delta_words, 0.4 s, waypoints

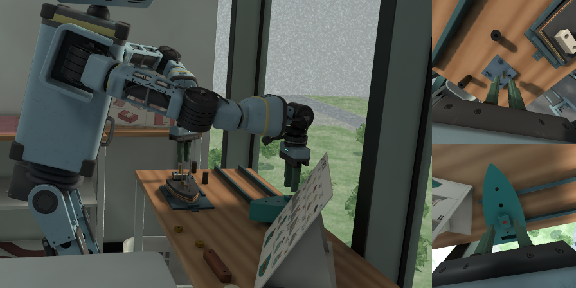R 251 474 1653, 0 100 0, -28 0 96, 40. L -85 516 2065, 0 100 0, -71 0 -70, 18. Base. Camera 1394, 1 21 98, 100 -6 0

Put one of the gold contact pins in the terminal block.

R up 1 L down 33 tipaway 0 B500500500
